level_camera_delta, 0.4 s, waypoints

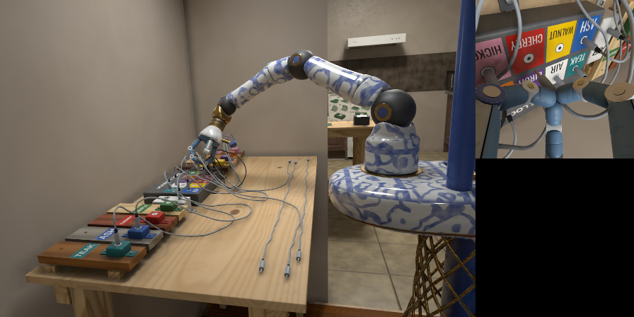R -163 284 1170, -46 76 -46, -54 -65 -54, 2, tips 0 -7 130, 10 4 132, -9 4 132. Base. Camera 395, -1 23 97, 100 6 0

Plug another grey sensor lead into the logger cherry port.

R500502499500500500498t500501500i495498496m505499496 B500500500
